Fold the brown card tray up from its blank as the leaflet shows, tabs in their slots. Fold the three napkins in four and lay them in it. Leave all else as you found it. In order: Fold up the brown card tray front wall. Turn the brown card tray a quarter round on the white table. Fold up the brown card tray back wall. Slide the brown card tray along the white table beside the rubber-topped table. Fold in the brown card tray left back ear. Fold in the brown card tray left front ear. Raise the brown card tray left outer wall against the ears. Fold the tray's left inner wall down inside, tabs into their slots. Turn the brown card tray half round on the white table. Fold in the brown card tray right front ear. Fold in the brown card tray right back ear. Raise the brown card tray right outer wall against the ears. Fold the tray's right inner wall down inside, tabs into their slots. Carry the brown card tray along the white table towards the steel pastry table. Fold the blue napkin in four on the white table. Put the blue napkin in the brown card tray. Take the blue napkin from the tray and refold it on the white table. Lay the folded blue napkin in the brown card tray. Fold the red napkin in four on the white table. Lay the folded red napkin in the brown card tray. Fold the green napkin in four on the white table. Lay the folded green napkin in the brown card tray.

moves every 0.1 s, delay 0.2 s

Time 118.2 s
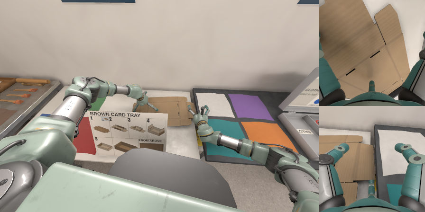C550 R569652364510533594588541476123t500434647i557533647m432537644e610602267 L473666391517593532501468595142t500609627i595444629m405445629e424570329 E512550

R497478501m526489504 Li491506507
R497478501m527488503
R497487501m509496501 Li492505507
R498488503m501499500 Li492504506
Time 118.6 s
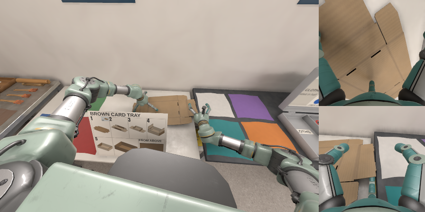C550 R568646364509529595588542479111t500434647i557533647m450530647e612602266 L473666391517593532501468595142t500609627i595445629m405445629e424570330 E512550

R498488503500500500500m496501500 Li493504506
R498489502m494502500 Li492504506
Rm493503500 Li492504506
Rm494503500
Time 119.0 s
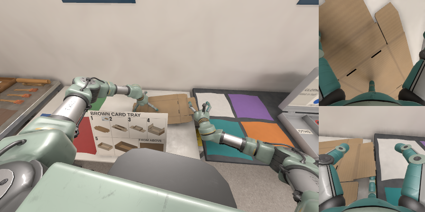C550 R568642365509530595588542478109t500434647i557533647m452529647e613600267 L474666392517593532501468595142t500609627i595445629m405445629e424571330 E512550

Rm494502499
hold
Rm496501499
hold
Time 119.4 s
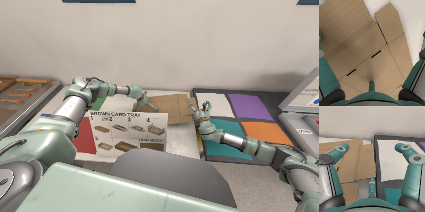C550 R568641365509530595588542478114t500434647i557533647m445532647e613599267 L474666392517593532501468595142t500609627i595445629m405445629e424571330 E512550

hold
Rm499500500 L502507499i493503506
R499500500 L504507499
R500500500 L507506499
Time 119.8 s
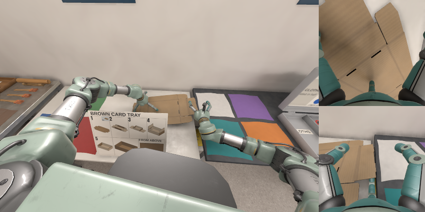C550 R568641365509530595588542478116t500434647i557533647m442533646e613599267 L474666392517593532501468595142t500609627i595445629m405445629e424571330 E512550

L507506498
Rm501499500 L508505498i490504508
R501499499 L509504498i488504509
L511504498i487503509
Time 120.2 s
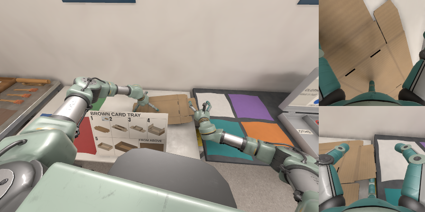C550 R568641365509530595588542478117t500434647i557533647m441534646e613600267 L475666391518593532501467594142t500609627i599445626m405445629e425571330 E512550

R502500500m501499501 L512504498i486503509
L512504498i486502509
R502500500m502500501 L512504498i485502509
L512504498
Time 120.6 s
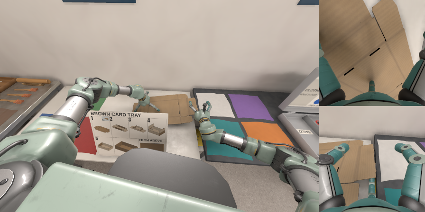C550 R569641365509530595588542478116t500434647i557533647m442533647e614599267 L477666391517593532502467594142t500609627i598446627m405445629e427571330 E512550

R501500500m502500500 L512504498i486501508
Li486500508
Li486499507
R500499499 L505505498
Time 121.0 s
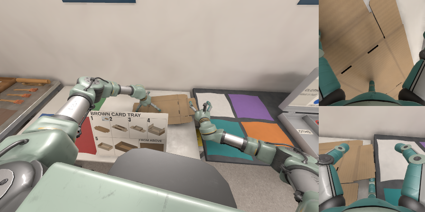C550 R569641365509530595588542478116t500434647i557533647m443533647e614599267 L480666391517593532502467594142t500609627i596447629m405445629e428571331 E512550

Li486499507
Li487499507
Li488498506
hold
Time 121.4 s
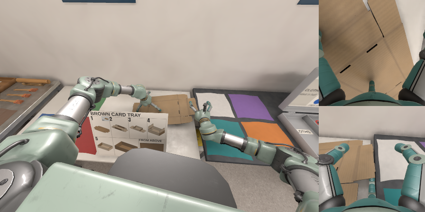C550 R569641365509530595588542478115t500434647i557533647m444533647e614599267 L480666391517593532503467594142t500609627i594446630m405445629e428571331 E512550

Rm500500499
R500499499 Li489498506
Rm499500499
hold
Li489498506
Rm500499501
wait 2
L502505497
hold
Rm501499500 L501504496i489498506
L501503496
hold
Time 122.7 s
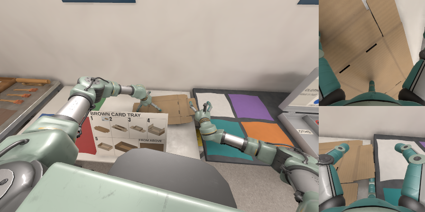C550 R569642365509530595588542478116t500434647i557533647m442533647e614599266 L480666391518593532503466594142t500609627i595445629m405445629e428571331 E512550

Rm501500500
hold
L502503496i490497505
hold
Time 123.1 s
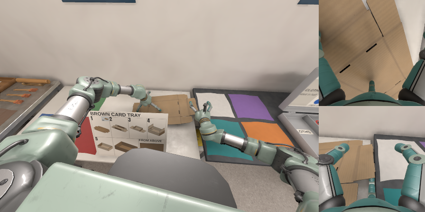C550 R569642365509530595588542478116t500434647i557533647m443533647e614599266 L480666391519593533503466594142t500609627i595445629m405445629e428571330 E512550

hold
hold
hold
L504503496i491497505
L506503496
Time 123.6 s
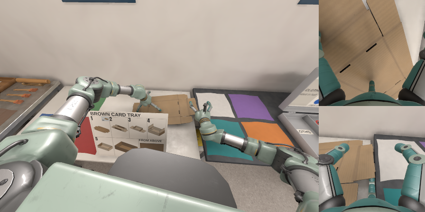C550 R569641365509530595588542478116t500434647i557533647m443533647e614599266 L480665391519592533503466594142t500609627i595445629m405445629e427571330 E512550

L507502496
L507502497
L507501497i490499506
L507501497
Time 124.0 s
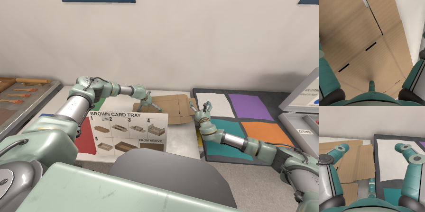C550 R569641365509530595588542478116t500434647i557533647m443533647e614599266 L482665390520592533502466594142t500609627i596443628m405445629e427571330 E512550

L507501497i490501507
L507501497
L507501498i491502507
L507500498i491503507
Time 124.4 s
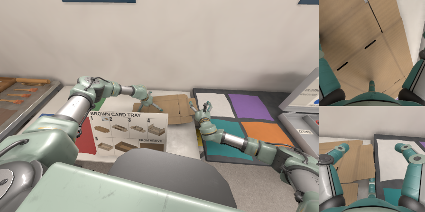C550 R569641365509530595588541478116t500434647i557533647m443533647e614599266 L483665390520592533502466594142t500609627i595442628m405445629e428571330 E512550

L507500498
L506500498i491504507
Li492504507
hold
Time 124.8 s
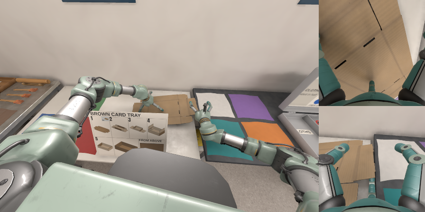C550 R569641365509530595588541478116t500434647i557533647m443533647e614599266 L485665390520592533501466594142t500609627i595443628m405445629e429571331 E512550

hold
Li492504506
hold
Li493504506
R498499499
R496499499
R495499499m500499500 L502500499
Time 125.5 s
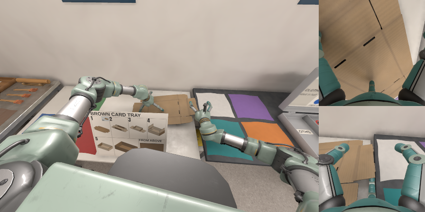C550 R569641365509530595588541478116t500434647i557533647m443533647e614599266 L485665390520592533501466594142t500609627i594445629m405445629e430571331 E512550

R494499499501500500500 Li494503505
R494499499
R494499499 Li494502505
R494499500
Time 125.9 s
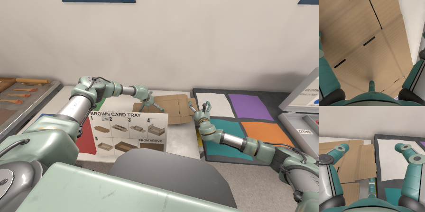C550 R568642365509530595588542478116t500434647i557533647m443533647e613600266 L485665389520592533500466594142t500609627i595445629m405445629e430571331 E512550

R495499500
R496499499
hold
hold
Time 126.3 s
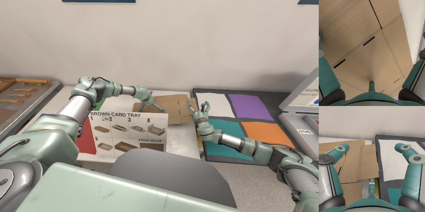C550 R566642365509529595588542479116t500434647i557533647m443533647e612601267 L485665390520592533500466594142t500609627i595445629m405445629e429571331 E512550

R499498499
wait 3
L499495499
L498491499502500497500
L496488499i494502505
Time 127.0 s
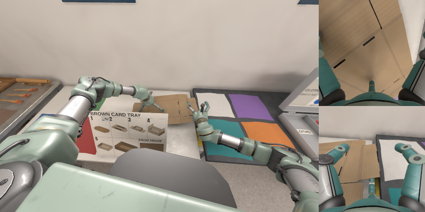C550 R565642365509529595588542479116t500434647i557533647m443533647e612601267 L485665389521592533500466594142t500609627i596445629m405445629e429571331 E512550

L492489499502500497500
L487491500i502499498
Rm500500501 L483493500i505498496
L478495502i505498496
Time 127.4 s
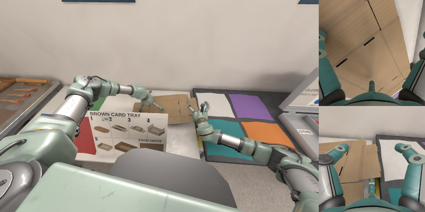C550 R565642365509529595588542479116t500434647i557533647m443533647e612601267 L484662389523591535500465594142t500609627i590447633m405445629e426569330 E512550

L476497502
Rm501500500 L474498503
L474499502i501500499
Rm501500499 L475500502
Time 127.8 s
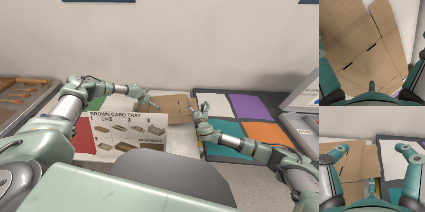C550 R565642365509529595588542479116t500434647i557533647m442533647e612601267 L477661391524591535499464593142t500609627i595445629m405445629e421568329 E512550

L477501501
L481502501
L486503501
L490504500
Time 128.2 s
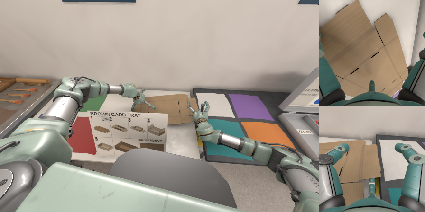C550 R565642365509529595588542479116t500434647i557533647m443533646e612601267 L469662392524591535499464593142t500609627i596445629m405445629e416569327 E512550

L493504499
L496503498
hold
hold
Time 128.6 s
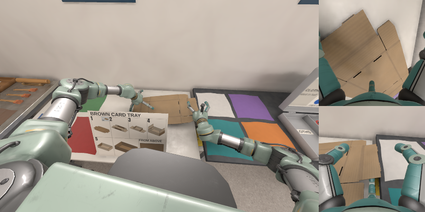C550 R565642365509529595588542479116t500434647i557533647m443533646e612601267 L466663392524591535499464593142t500609627i596445629m405445629e414570326 E512550

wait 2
L500499499
L500500499
L500501499
L500501498500500501500
L500501498
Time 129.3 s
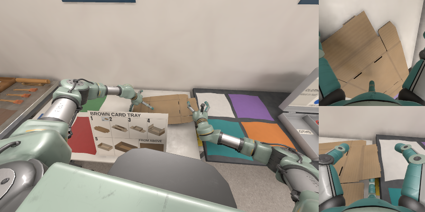C550 R565642365509529595588542479116t500434647i557533647m443533646e612601267 L465664393524591535499464593142t500609627i596445629m405445629e414571326 E512550

Rm501499501 L500501498
L500501498
L500501498
L500498498
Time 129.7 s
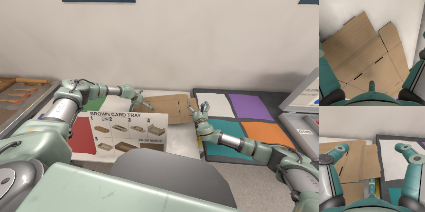C550 R565642365509529595588542479116t500434647i557533647m443533646e612601267 L465665393523591535500464593142t500609627i596445628m405445629e415571326 E512550

hold
hold
hold
Li499499500
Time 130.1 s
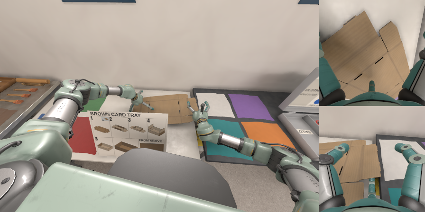C550 R565642365509529595588542479116t500434647i557533647m443533647e612601267 L465665393522591535500465594142t500609627i596445628m405445629e415571326 E512550

hold
Rm500500499 L501498498
L503498498
L505498498i501499499
Rm500501500 L507498498
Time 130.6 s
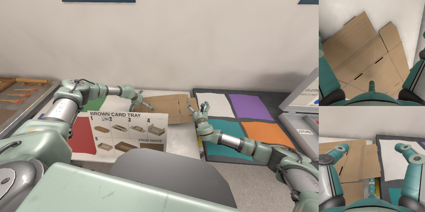C550 R565642365509529595588542479115t500434647i557533647m443533647e612601267 L465665393522591535500464593142t500609627i595445629m405445629e415571326 E512550

L507498498
L507498498
L507498498
R502498499 L507498498
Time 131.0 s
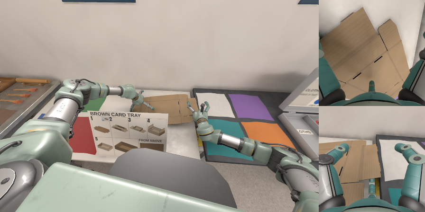C550 R565642365509529595588542479116t500434647i557533647m442534646e612601267 L467665392523591535500464593142t500609627i596444628m405445629e416571326 E512550

R503499499m501499500 L506498498
R504499499 L506498498
R504499498 L505498498i500501500
R504498498 L506498498i499501501
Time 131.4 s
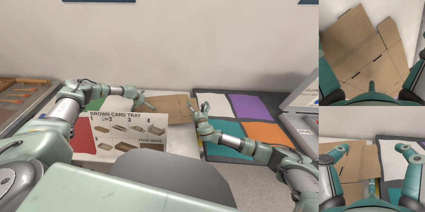C550 R566642365509529595588542479116t500434647i557533647m443534646e612601267 L469665392523591535500464593142t500609627i596444628m405445629e417571327 E512550

R504498498 L505498498
R504498499m501499501 L506498498
R504499499 L506499498
R505499499 L506499497
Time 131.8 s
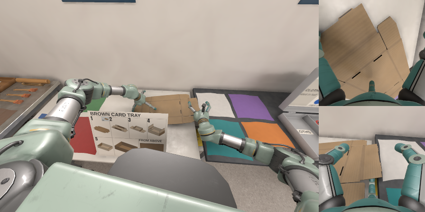C550 R567642364509529595588542479116t500434647i557533647m443533646e613601266 L471664392523591535500464593142t500609627i595445629m405445629e418571327 E512550

L505499497i500499500
Rm500499500
hold
hold
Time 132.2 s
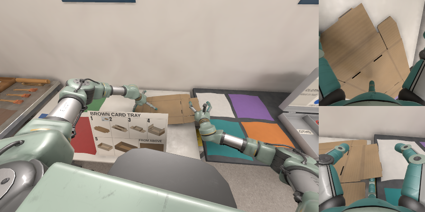C550 R569642364509529595588542479115t500434647i557533647m443533647e614600266 L472665392523591535500464593142t500609627i596445628m405445629e419571327 E512550

hold
L500498499
R500500499 L499497499
R500503499 L498495499500499500500
R499506498 L497493499
R499507498m500500499 L497492499499499501500
R499507498 L497492498
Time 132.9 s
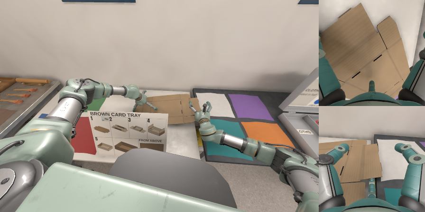C550 R569642364509529595588542479116t500434647i557533647m443533647e613600265 L472664392523591535500464593142t500609627i596444628m405445629e419571328 E512550

R499508499 L499490498
R499508499m499500500 L500488498
R500508499 L501487499
R500508499 L502487499
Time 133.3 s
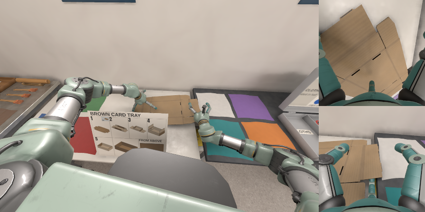C550 R568645364509529595588542479116t500434647i557533647m443533646e612601265 L472662392522592534499465594142t500609627i596444629m405445629e418569328 E512550

R499508498 L502488498
R499506499m501499501 L502489498
R499503499 L501492498
Rm501500500
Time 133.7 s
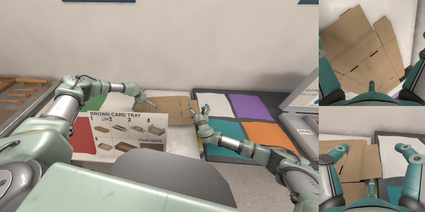C550 R568648364509529595588542479116t500434647i557533647m442533646e611603265 L472659392522592534499465594142t500609627i596444629m405445629e418567328 E512550

hold
hold
hold
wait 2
R501498498
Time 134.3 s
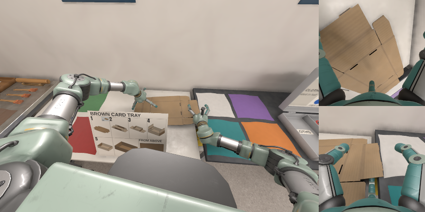C550 R568649364509529595588542479116t500434647i557533647m443533646e611604265 L472657392522592534499465594142t500609627i596444629m405445629e417566328 E512550

hold
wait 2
R499501497496500501500 L505499499500500501500
R497503495493500501500 L510499499501500503500
R496503493490501501500 L514499499501500504500
